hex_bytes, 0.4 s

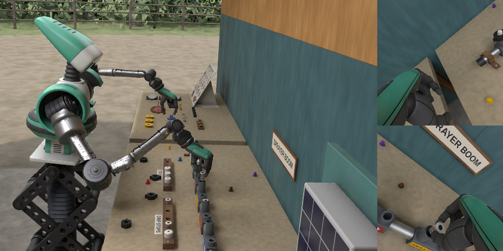R 83 658 1597, 6 100 -3, 100 -7 -3, 3, tips 15 33 124, 16 58 126, 7 45 63, -10 42 56, -22 41 51. L -76 603 2300, 1 100 0, -100 1 -5, 23, tips 15 -20 124, 15 -73 125, 7 -43 74, -10 -40 66, -21 -39 60. Base. Camera 1632, 1 28 96, 100 -4 0

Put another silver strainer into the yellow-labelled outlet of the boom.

809802871800800800FFD800800800800800800800800800800800800800800800800800800800800800C28800800800800800800800800800800800800800800800800800800
